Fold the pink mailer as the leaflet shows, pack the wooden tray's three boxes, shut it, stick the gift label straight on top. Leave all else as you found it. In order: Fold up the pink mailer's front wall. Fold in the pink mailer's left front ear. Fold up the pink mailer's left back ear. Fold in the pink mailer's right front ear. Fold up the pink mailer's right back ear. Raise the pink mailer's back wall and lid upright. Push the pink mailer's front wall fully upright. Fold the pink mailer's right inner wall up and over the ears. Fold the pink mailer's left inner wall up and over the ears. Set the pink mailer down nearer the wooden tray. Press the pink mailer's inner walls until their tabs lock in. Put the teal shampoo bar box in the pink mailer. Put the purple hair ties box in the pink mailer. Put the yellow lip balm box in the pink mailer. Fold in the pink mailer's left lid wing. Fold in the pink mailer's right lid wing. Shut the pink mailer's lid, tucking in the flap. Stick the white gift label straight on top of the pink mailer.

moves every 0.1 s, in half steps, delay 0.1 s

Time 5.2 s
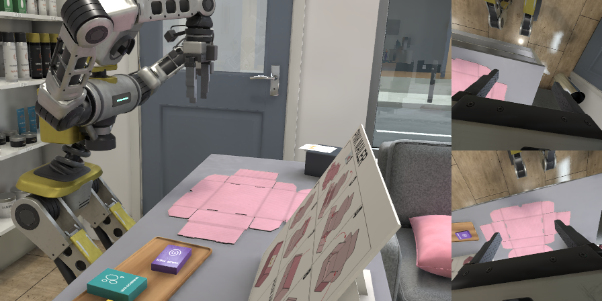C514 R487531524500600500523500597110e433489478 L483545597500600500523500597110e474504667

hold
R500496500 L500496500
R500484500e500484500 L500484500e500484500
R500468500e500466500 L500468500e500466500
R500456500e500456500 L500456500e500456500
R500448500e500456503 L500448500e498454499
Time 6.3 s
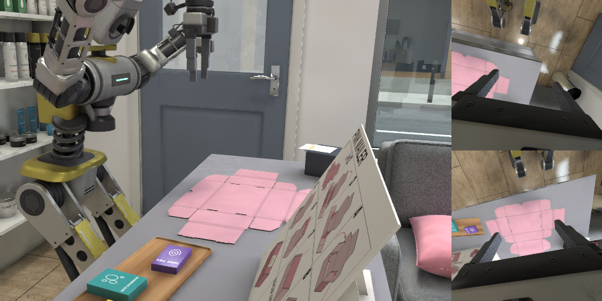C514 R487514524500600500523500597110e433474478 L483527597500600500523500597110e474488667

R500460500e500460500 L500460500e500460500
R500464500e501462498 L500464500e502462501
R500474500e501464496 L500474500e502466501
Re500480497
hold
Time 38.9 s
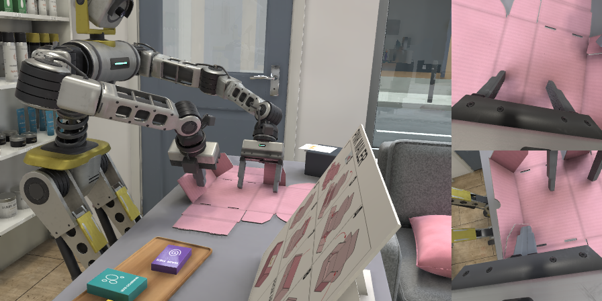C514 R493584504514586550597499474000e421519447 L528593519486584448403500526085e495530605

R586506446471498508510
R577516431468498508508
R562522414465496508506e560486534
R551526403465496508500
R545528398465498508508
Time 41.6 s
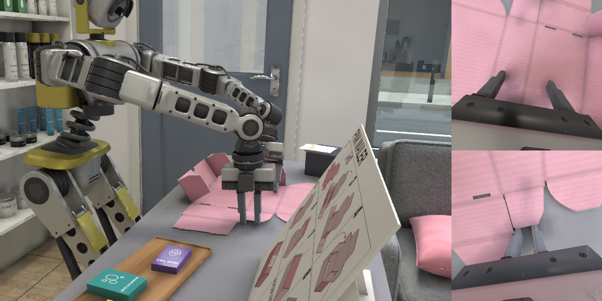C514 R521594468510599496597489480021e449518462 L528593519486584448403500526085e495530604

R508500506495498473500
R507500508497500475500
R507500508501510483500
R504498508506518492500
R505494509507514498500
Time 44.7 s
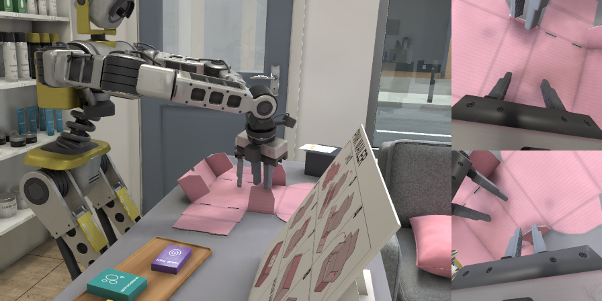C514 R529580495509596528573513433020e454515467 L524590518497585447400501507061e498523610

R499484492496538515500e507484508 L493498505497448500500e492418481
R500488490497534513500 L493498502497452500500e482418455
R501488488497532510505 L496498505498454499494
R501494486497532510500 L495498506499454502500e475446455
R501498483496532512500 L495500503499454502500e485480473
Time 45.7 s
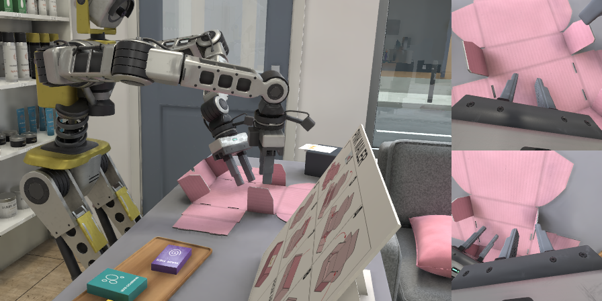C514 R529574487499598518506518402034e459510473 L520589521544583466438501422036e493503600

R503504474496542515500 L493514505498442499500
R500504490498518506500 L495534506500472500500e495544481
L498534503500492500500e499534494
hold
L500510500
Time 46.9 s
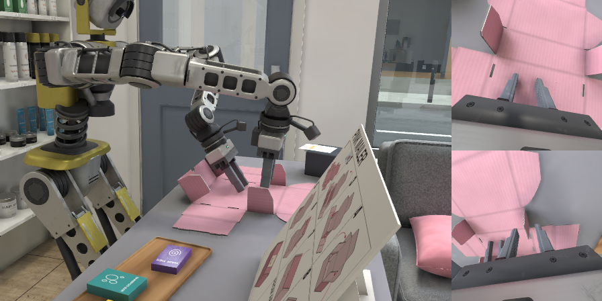C514 R529574481494599516475514404034e462511477 L519593522556582485475500403036e492513593

R501504498500500500495
R500520500
R499536504502502501495
R498542506
R499538504501500498488
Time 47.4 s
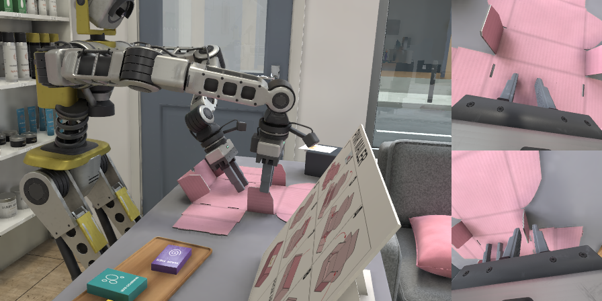C514 R529579482493598517474514404024e462513477 L519593522556582485475500403036e492513593

R500524503501500498500
R500510500500502500488
R502502501
R500500500498500499500
R497498500497500488500
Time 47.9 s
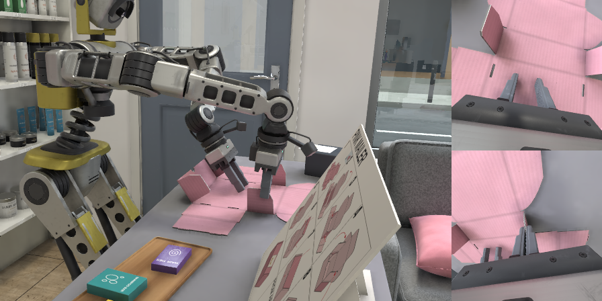C514 R529583482494598516474514405002e462516477 L519593522556582485475500403036e492513593

R492492501494500475500
R487492500495498468500
R484492500498498463500
R483494499501496463500
R483494499501496463500
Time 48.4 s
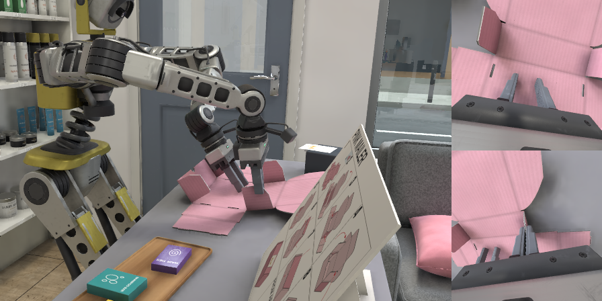C514 R526581483521597513479518404002e449509462 L519593522556582485475500403036e492513593

R483496499501494463500
R483496499501494463500
R483498499501494463500e435506466
R483500499501492463500e438510472
R483500499501492463500e440516476
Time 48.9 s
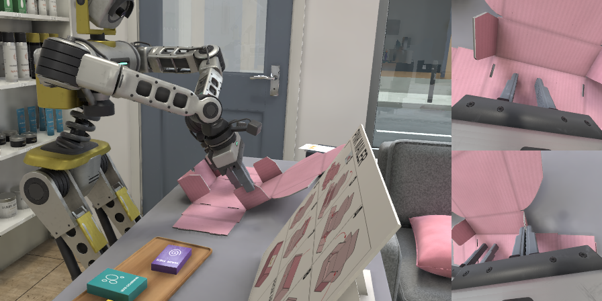C514 R521579483553583516492524403002e430510450 L519593522556582485475500403036e492513593

R483502499500492464500e442518480
R484504500500490464500
R484504500498490463500
R484504500497490465500
R487506500499490469500
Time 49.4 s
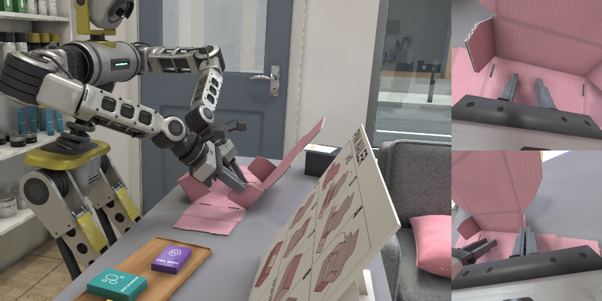C514 R516580483577560522509523403002e414517445 L519593522556582485475500403036e492513593

R489506501498490473500
R490504503498492480500
R493504502498494486500
R495504503497496488500
R495504503497496488500
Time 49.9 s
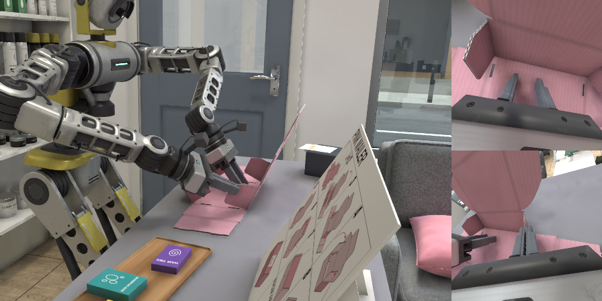C514 R513580483586543526520519404002e404528445 L519593522556582486475500403036e492513593

R495504503497496488500
R495504503498496486500
R493504505496496482500
R492506504495498481500
R492506504495498481500
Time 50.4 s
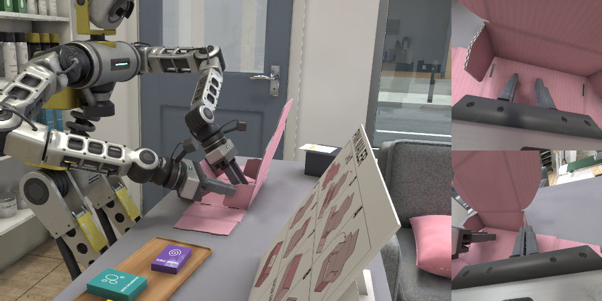C514 R511581483591532526524512404002e396541448 L519593522556582486475500403036e492513593

R493508505493498477500
R491512505489498471500
R492512504490498474500 L489488507
R498508503 L475454516
L466430527498500493500
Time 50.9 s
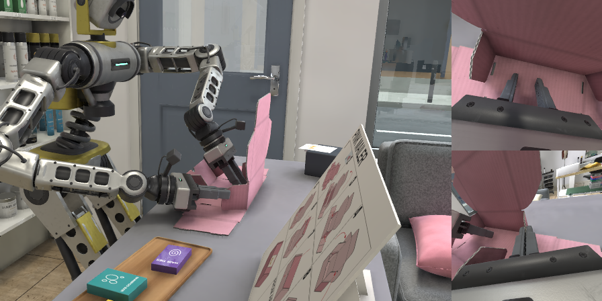C514 R508583484596513526526501403002e387559459 L517591523555582486475500403036e492512594

R500504500 L463430534495500483500
L464444546494500469500
L464458556491502457500
L472474565489502459500
L487486571491500470500e503484515
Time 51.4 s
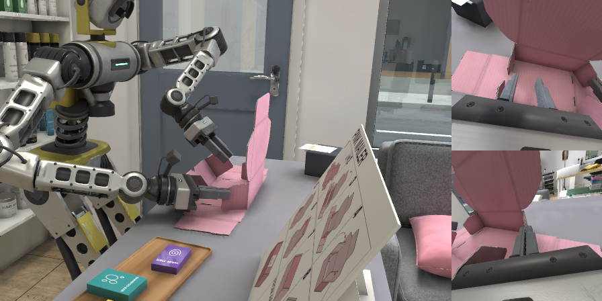C514 R508583484596513526526501403002e387559459 L507575535574564480474500404036e492499599

L500496556494500482500e503490512
L500500526
L501502506501500498500
hold
hold
hold
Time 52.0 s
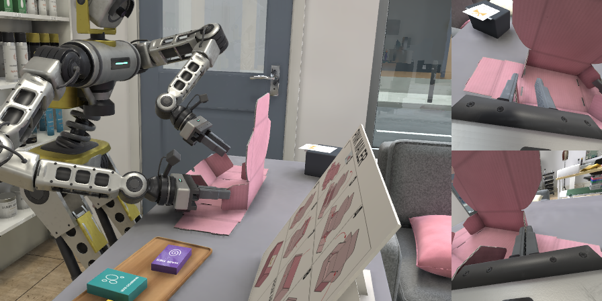C514 R508583484596513526526501403002e387559459 L507574544581554478474500404036e493497602

L498500499
L497498500
hold
hold
L500508500
L503544502500498500500
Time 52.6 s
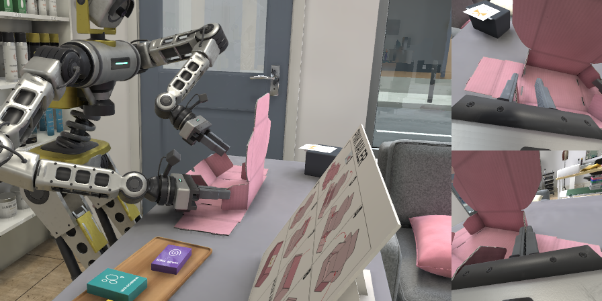C514 R508583484596513526526501403002e387559459 L506574544581554478474500404036e493497602

L503580502
L498596499
L487596487499506517500e501554483
R501502498500500500500 L495496496500500503500e500496503
Le501488508
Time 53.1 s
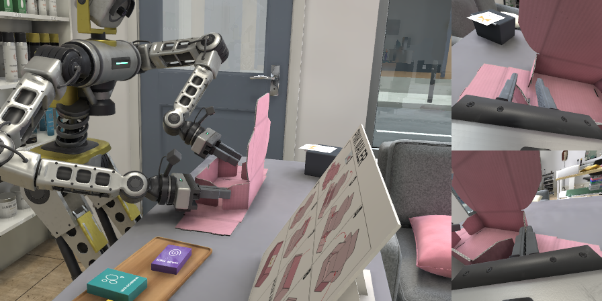C514 R509583484596512525525500403002e387559460 L516581547588545482478505403038e493504599

hold
hold
R500502500 L499502502498500503500
L499502502499500502512
L499500502
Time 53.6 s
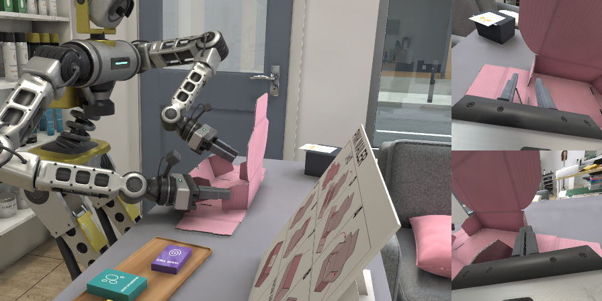C514 R509583484596512525525501403002e386559460 L513578546587547482478504403036e493503600

L498498503500500500522
L499496504
L495498503499500502500
L479500504497500510500
L463502504494502518500
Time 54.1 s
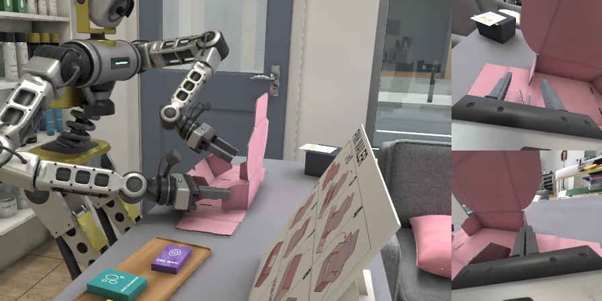C514 R509583484596512525525501403002e386559460 L512578547586548482478503403060e494502600

L472502503
R500502500 L490502500499500504500
hold
hold
L505540497500500500493
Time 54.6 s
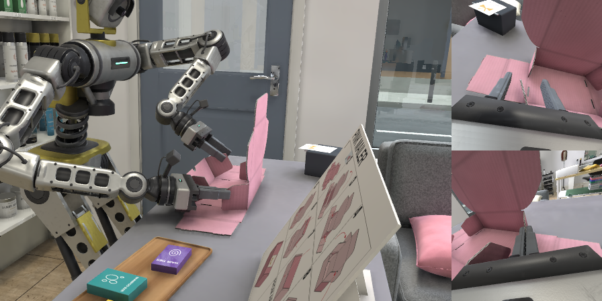C514 R509583484596512525525501403002e386559460 L507578548582554480477499403060e494502603

R500502497 L511574489501500498486e498554473
L521554483e496536476
L528514484501500498492e498508493
L530496485500500500500e500494503
L534496483500500500494
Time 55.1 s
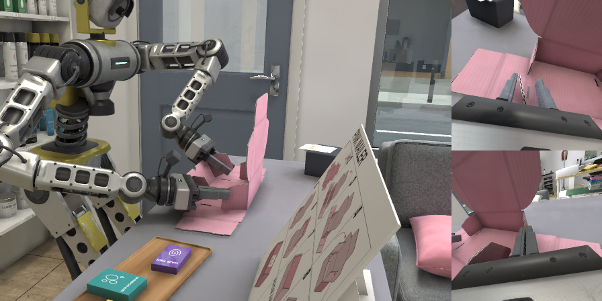C514 R508583484596512525525501403002e387559459 L511587545582553480477499403038e494508599

R500502500 L532496482
L525498484
L514500488
L506502492501498498468
hold
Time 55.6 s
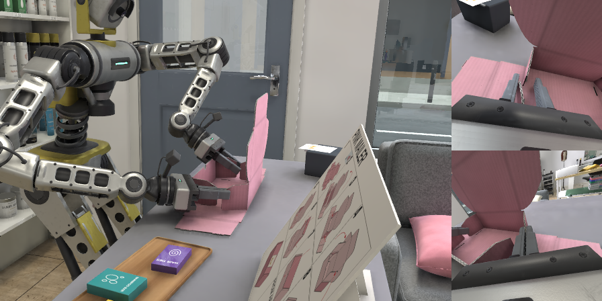C514 R508583484596512525525501403002e386559460 L517586541582554479476499403017e494507600

R502502501 L502502501
hold
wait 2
R502500501499498502512
R503498502499500504516
R503496510495506522500
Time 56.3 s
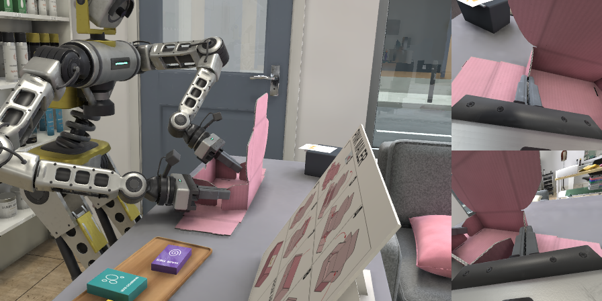C514 R508583484596513525525501403013e386559459 L517586541582554480477500403002e494507600

R502498520491510541500e516476482
R502498527489512550500e529492492
R499500530489512553500e546508500
R501502531491512554500
R501494531495512552500 L500498500
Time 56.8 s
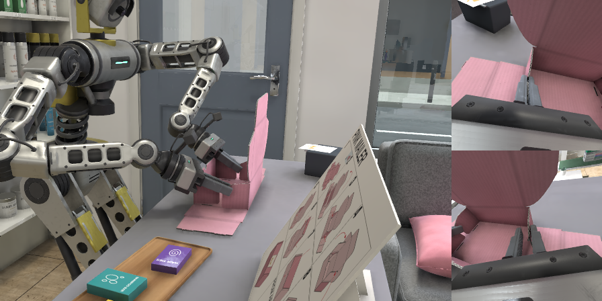C514 R509582489587546515516501401018e393557457 L517586542582554481477500403002e494507600

R489446507510514546500 L500478500
R474398475526516538491 L500454500
R468398444538516530500 L500442497
R472426432544514525493 L500444500e496456515
R475464425545512520500 L502466501500500500500
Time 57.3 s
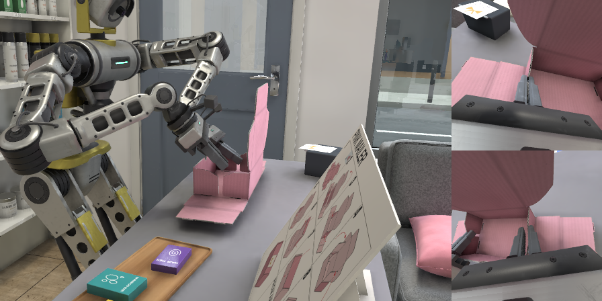C514 R505566488565574515501519402007e407550453 L517578541582553481477500403002e494502602

R475494422545508517500
R476520417544506512500e464498500
R478532414542504508500
R480540416541502507500 L500500500
R482540417539502505500
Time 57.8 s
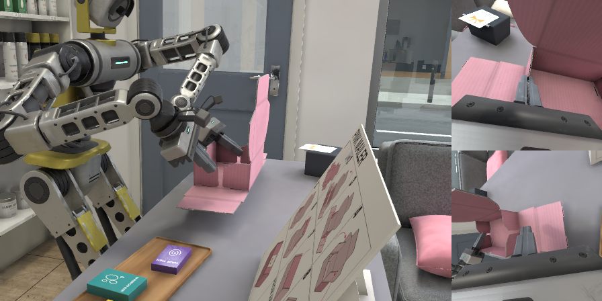C514 R498565466556571542489557418000e398546451 L517574542582553481477500403002e494498603

R483546421538502507500
R485556432536502506500
R492576465529502502500
R498586499518500499500
R501558508508500499500
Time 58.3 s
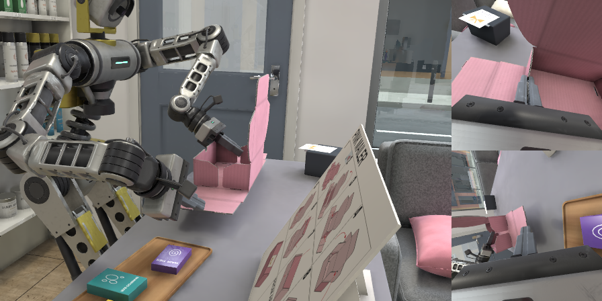C514 R494579448555555564486581443000e404552454 L517574542582553481477500403002e494498603

R500520503
R500502500
hold
hold
hold
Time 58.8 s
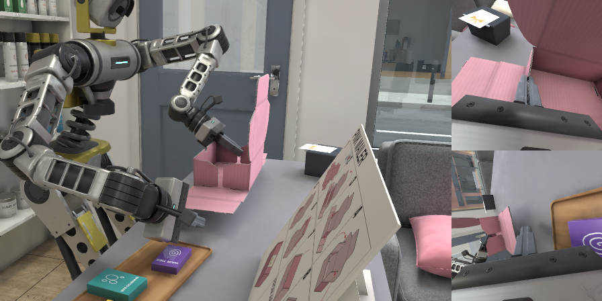C514 R494587449555552566486583446000e406555456 L517574542582553481477500403002e494498603

hold
R500498500
hold
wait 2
R511496529498500499500
R518484555497500498500
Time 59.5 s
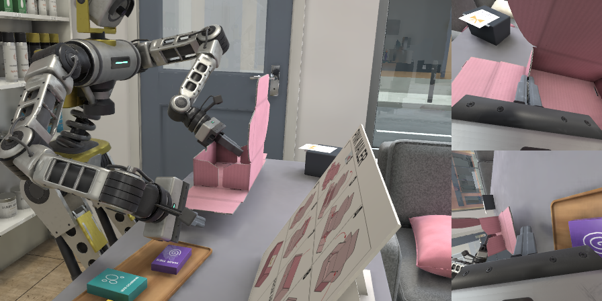C514 R495586450555552565486583446000e406555456 L517574542582553481477500403002e494498603

R514452547493500499500e482498496
R507420526486500502500e485476483
R505408527479500504500e489460476
R506412538475500506520e496456476
R510428546478500505500
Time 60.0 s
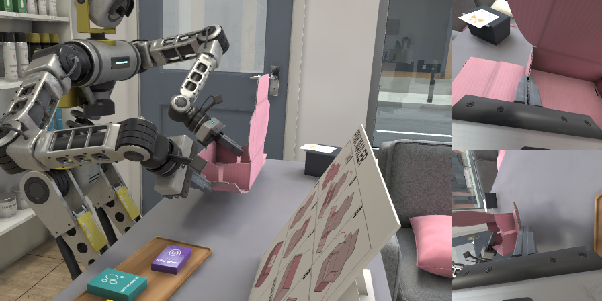C514 R498569461554561558485575435000e401551453 L517574542582553480477499403002e494498603

R510446549483500505540 L500500500
R508470542
R507488533498500499520
R506498531 L500500497
R509500537500498500520
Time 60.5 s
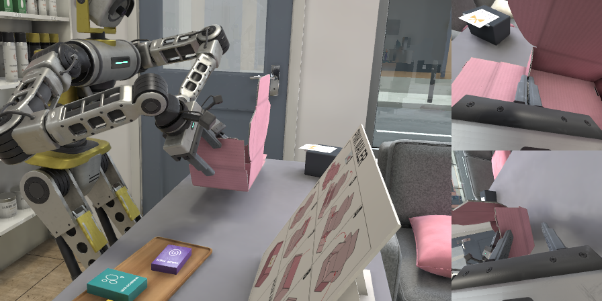C514 R500559472553568551483567428060e403545450 L517574542582553480477500403002e494498603

R511506541 L500498500
R511510541
R511510547
R514508557
R515516565504500498500
